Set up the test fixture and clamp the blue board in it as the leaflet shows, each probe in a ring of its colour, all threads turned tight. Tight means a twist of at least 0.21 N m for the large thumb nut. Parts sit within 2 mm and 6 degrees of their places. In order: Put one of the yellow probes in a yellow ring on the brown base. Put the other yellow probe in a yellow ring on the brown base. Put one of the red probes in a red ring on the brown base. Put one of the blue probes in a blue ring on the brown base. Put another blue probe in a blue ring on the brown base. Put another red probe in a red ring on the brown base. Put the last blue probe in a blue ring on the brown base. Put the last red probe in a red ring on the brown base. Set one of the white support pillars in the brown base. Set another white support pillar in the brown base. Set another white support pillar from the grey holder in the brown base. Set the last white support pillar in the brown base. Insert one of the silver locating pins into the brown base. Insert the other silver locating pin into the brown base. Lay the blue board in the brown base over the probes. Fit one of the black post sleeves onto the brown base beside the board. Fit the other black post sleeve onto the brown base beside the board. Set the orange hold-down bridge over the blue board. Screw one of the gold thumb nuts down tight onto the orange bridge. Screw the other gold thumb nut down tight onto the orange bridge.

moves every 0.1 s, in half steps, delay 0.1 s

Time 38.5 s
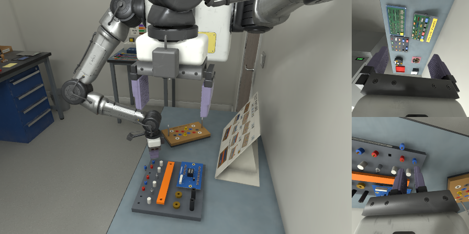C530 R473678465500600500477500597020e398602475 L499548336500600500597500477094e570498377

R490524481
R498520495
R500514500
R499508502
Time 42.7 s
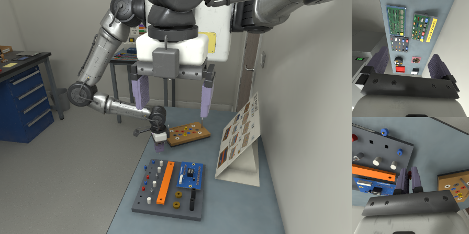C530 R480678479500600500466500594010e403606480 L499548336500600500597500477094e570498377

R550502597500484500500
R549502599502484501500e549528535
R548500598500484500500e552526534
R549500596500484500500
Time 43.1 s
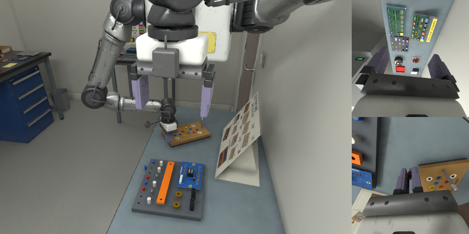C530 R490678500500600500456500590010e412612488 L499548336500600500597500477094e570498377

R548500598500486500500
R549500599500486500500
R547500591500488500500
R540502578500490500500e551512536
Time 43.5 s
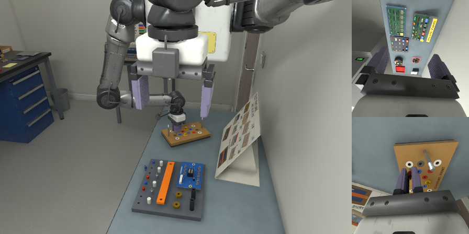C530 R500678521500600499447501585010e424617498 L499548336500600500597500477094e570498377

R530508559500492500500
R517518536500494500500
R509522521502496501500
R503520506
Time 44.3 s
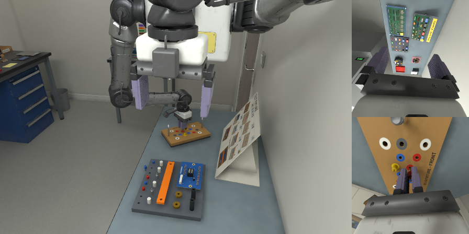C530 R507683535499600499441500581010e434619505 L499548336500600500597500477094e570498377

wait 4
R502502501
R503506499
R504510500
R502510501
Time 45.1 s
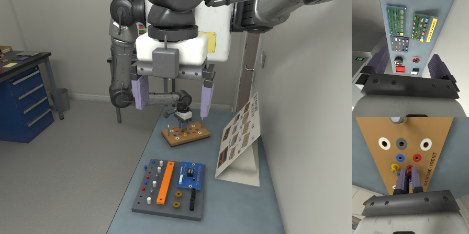C530 R508684535499600500441500581010e434619505 L499548336500600500597500477094e570498377

R500510500
R500510500
R500510500
R500510500
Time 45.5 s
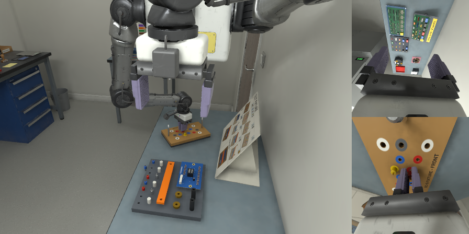C530 R508687535499600499441500581010e435619505 L499548336500600500597500477094e570498377

R500510500
R500510500
R500508500
hold
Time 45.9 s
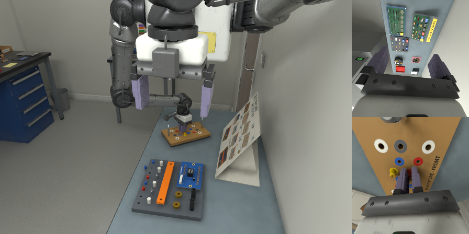C530 R508689535499600499441500581011e436619505 L499548336500600500597500477094e570498377

hold
R500500500
hold
hold
hold
R500500500500500500510
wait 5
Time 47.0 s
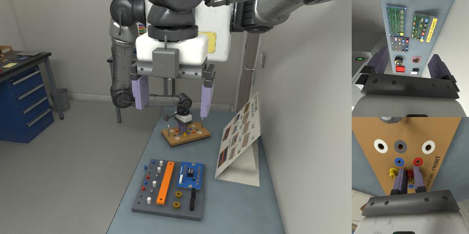C530 R508689535499600500441500581021e436619505 L499548336500600500597500477094e570498377

R500496500
R500484500
R497470496500502500500
R492454489500506500500
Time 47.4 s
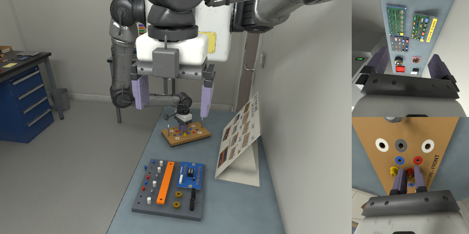C530 R508686535499600500441500581020e435619505 L499548336500600500597500477094e570498377

R481448472500512500500
R464456445500518500500
R450474424500522500500e435484465
R442488413498524499500e430480461
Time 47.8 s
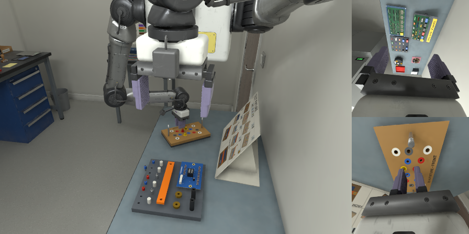C530 R503677527499600500449500586020e428617504 L499548336500600500597500477094e570498377

R443496411498526499500e431476463
R442500413500526500500
R443502411500526500500
R442502413500528500500
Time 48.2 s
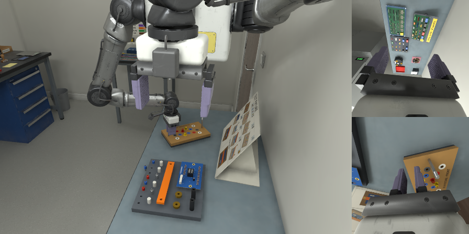C530 R491676508500600500466500594020e414613496 L499548336500600500597500477094e570498377

R442500413500528500500
R442500413500528500500e448468470
R444500414500528500500
R443502411500528500500
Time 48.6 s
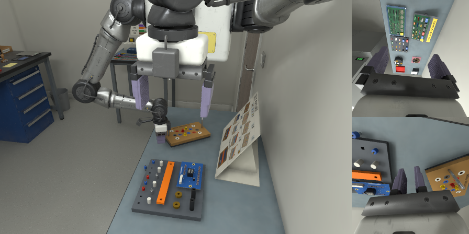C530 R479676489500600500486500599020e402606490 L499548336500600500597500477094e570498377

R442502413500526500500
R442502413500524500500
R446506419500522500500
R455516431498520499500
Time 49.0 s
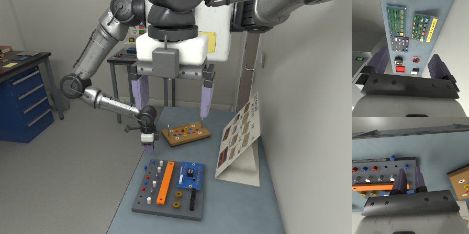C530 R468676473500600500503500600020e393599485 L499548336500600500597500477094e570498377

R468526449500514500500
R483532473500510500500
R493530487500506500500e507506490
R499524497
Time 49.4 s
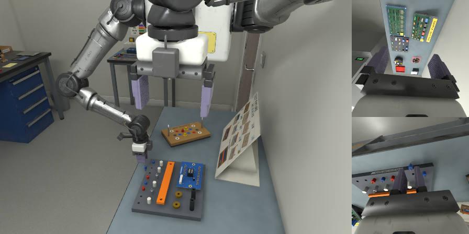C530 R461682462500600500515500599020e391597483 L499548336500600500597500477094e570498377

R499514497
R499508502
R499504502
hold
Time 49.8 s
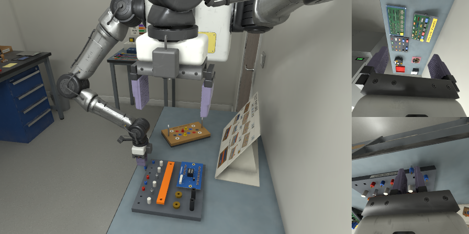C530 R461685461500600500515500599020e392598482 L499548336500600500597500477094e570498377

hold
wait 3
R500506500
R499514502
R501522503
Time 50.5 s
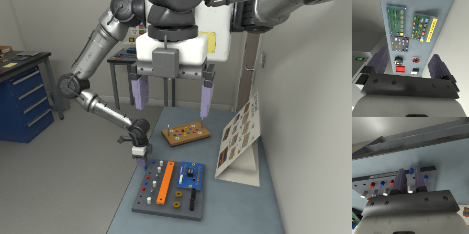C530 R461686461500600500515500599020e393599482 L499548336500600500597500477094e570498377

R502524501
R500522500
R498518499
R500512500
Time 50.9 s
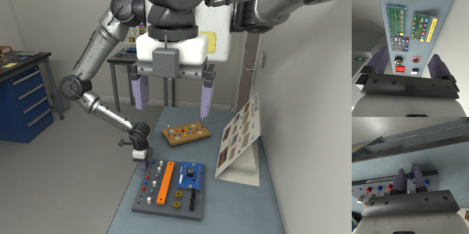C530 R461690462500600500515500599020e395600482 L499548336500600500597500477094e570498377

R502508501
hold
R500502500
hold
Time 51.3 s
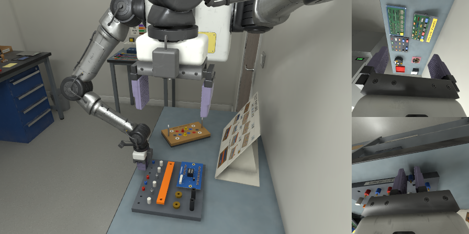C530 R461692462500600500515500599020e395601482 L499548336500600500597500477094e570498377

hold
hold
R500500500500500500486
hold
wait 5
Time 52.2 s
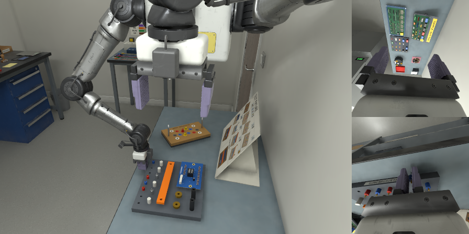C530 R461692462500600500515500599011e396601482 L499548336500600500597500477094e570498377

hold
R500492500500502500500
R500480500500504500500
R503464506500508500500
R512448516500516500500
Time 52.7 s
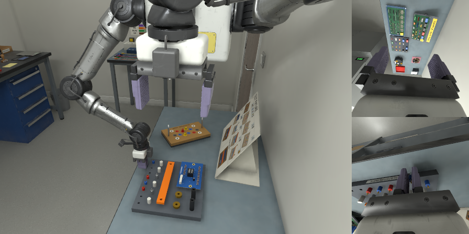C530 R461689462500600500517500598010e395600482 L499548336500600500597500477094e570498377

R525442534500524500500
R543446555500532500500
R555460570500536500500e521520545
R560474575500536500500
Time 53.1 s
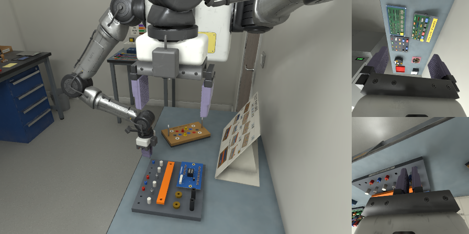C530 R468678470501600500536500593010e394600489 L499548336500600500597500477094e570498377

R556484573500536500500
R556492573500536500500
R556498573500536500500
R555500570500536500500
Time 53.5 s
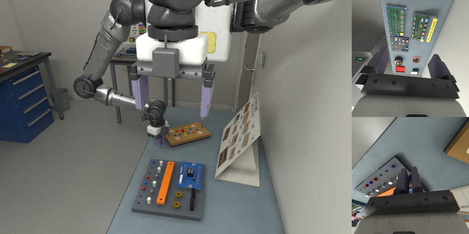C530 R478675484500600500556500583010e401605500 L499548336500600500597500477094e570498377

R555500570500538500500
R554500569500538500500e550514556
R555500570500536500500
R555500570500536500500
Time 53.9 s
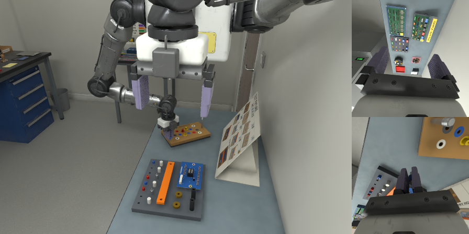C530 R490675499500600500577500564010e411609513 L499548336500600500597500477094e570498377

R556500573500536500500
R556498573500536500500
R558500574500536500500e558496558
R562502579500536500500e560494557
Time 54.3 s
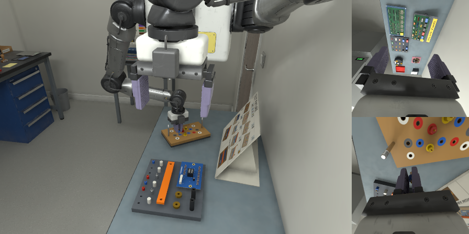C530 R503675516500600500592500538010e423610527 L499548336500600500597500477094e570498377

R558506574500534500500e559492552
R549514565500528500500e552492543
R535524546500522500500e541494526
R522530527501516498500
